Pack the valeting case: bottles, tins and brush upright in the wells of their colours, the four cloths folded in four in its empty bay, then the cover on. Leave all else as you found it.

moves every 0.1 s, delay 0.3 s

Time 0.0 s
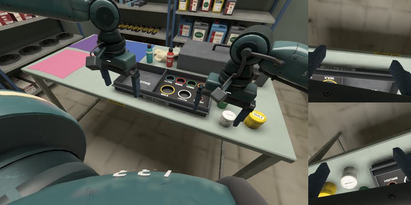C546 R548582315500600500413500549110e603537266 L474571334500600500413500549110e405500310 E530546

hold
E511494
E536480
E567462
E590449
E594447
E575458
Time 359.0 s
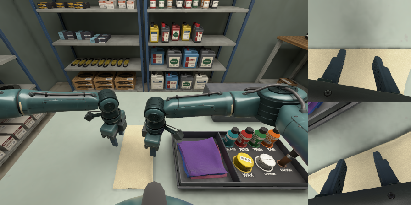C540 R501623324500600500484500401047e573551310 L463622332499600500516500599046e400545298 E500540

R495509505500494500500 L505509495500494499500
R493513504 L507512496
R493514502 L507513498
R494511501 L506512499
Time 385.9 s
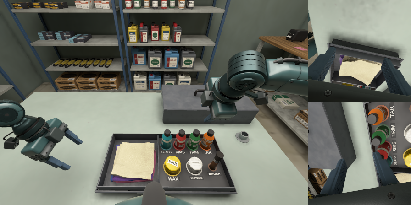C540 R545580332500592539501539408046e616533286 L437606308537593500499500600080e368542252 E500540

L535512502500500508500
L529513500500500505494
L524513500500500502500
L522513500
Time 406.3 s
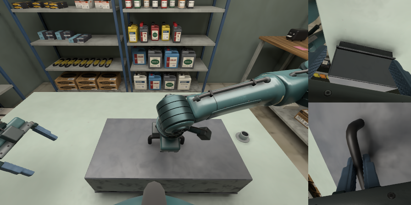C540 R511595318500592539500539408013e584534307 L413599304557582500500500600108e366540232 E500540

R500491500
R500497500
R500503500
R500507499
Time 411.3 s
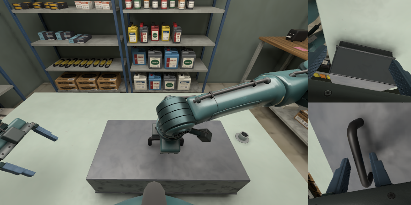C540 R511593316500592540500540408034e584534308 L413600304557582500500500600108e366540232 E500540

R515472503
R523470510500501500527
R531472514
R535476515500500500520
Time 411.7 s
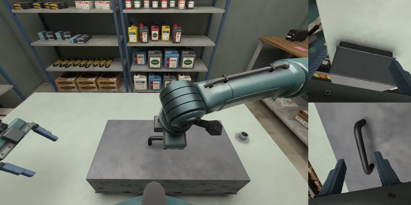C540 R514582314501592540501540408058e588527305 L413600304558582500500500600108e366540232 E500540

R538481516
R540485516500500500514
R542486516
R541487516500500499511
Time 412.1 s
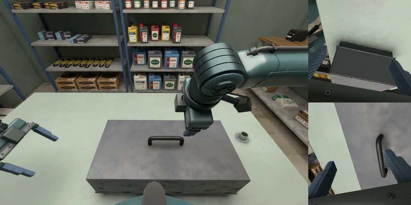C540 R528571321500592540500540408087e603525296 L413600304558582500500500600108e366540232 E500540

R538488515
R533490513500500500504e520502476
R524493509e513500482
R516495506
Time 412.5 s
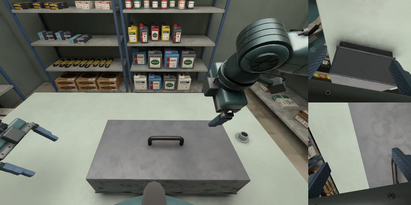C540 R546565327500592539500539408106e617527284 L413600304558582500500500600108e366540232 E500540

R507498503
R502500501
hold
R500500500
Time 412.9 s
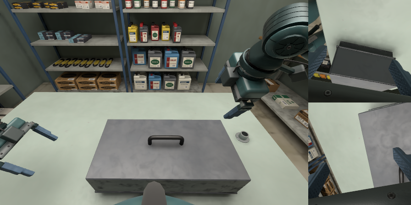C540 R554562330500592539500539408110e621527279 L413599304557582500500500600108e366540232 E500540

hold
hold
hold
hold
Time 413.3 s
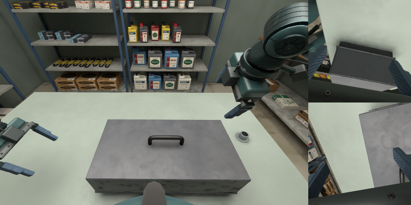C540 R554562330500592539500539408110e621527279 L413599304557582500500500600108e366540232 E500540

hold
hold
hold
hold
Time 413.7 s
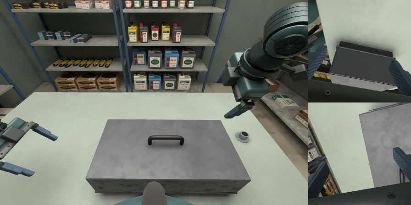C540 R554562330500592539500539408110e621527279 L413599304557582500500500600108e366540232 E500540

done
